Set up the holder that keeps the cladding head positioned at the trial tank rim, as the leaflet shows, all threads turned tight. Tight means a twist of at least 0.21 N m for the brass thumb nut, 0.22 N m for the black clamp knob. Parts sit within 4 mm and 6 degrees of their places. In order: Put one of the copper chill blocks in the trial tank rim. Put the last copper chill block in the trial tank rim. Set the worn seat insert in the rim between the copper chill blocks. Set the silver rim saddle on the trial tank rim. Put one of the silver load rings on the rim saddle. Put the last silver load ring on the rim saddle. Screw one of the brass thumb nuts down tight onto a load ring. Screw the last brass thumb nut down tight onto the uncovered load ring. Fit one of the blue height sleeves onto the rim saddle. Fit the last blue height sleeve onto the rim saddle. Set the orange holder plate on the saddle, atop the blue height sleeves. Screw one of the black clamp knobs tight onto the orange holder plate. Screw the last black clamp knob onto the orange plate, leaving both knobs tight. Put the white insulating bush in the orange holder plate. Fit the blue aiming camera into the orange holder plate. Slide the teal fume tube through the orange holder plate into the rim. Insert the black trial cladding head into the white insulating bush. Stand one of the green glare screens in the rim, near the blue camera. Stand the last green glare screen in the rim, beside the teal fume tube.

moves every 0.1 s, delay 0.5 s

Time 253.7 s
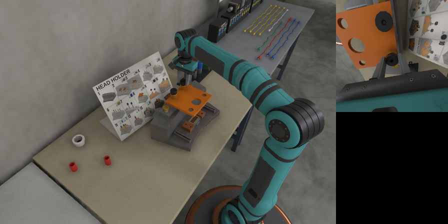C546 R524688480500600500422500563033

R501499499500568500500
R501499499500565500500
R501499499500546500500
R501499499500524500500
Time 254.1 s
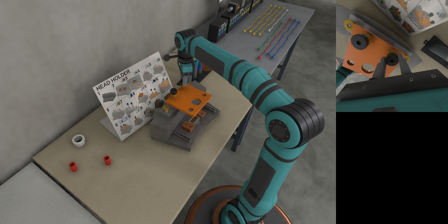C546 R524688480500600500493500600033

hold
hold
hold
hold
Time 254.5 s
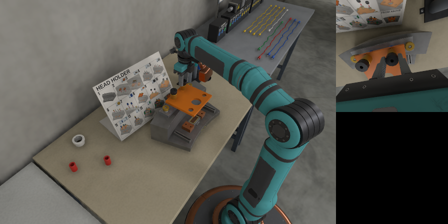C546 R524688480500600500567500575033

R501498499500500500510
hold
hold
R500499500
R500499500500488500500
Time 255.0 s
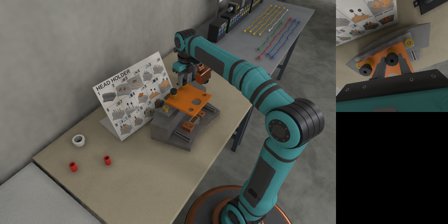C546 R524688480500600500575500566033

R500499499500466500500
R501499499500447500500
R501499499500436500500
R501499499500433500500
